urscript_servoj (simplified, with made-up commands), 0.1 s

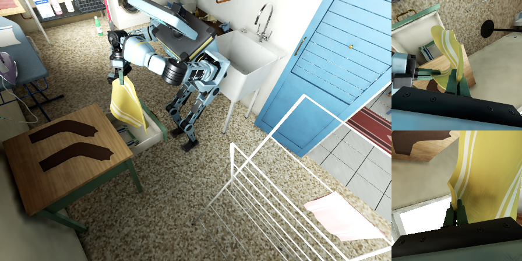R joints 98 35 -79 114 10 -34 59, 582 24 999, 68 71 -17, -73 67 -10, 3. L joints 144 15 -91 86 94 -107 33, 538 86 1106, 25 27 -93, 53 76 37, 3. Torso joints 379. Base. Camera 783 899 1806, -43 -41 -81, -78 62 10
right: servoj([1.7175, 0.6029, -1.3855, 1.9870, 0.1794, -0.5951, 1.0300])
right: rq_move(247)
left: servoj([2.5188, 0.2650, -1.5898, 1.5052, 1.6451, -1.8660, 0.5681])
left: rq_move(248)
set_torso([0.379])
set_base([0.000, 0.000, 0.0000])

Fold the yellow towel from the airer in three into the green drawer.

right: servoj([1.7872, 0.6198, -1.4321, 2.0062, 0.2643, -0.6064, 1.0004])
right: rq_move(255)
left: servoj([2.5353, 0.2869, -1.6060, 1.5424, 1.6631, -1.8278, 0.5449])
left: rq_move(255)
set_base([0.000, 0.000, 0.0004])
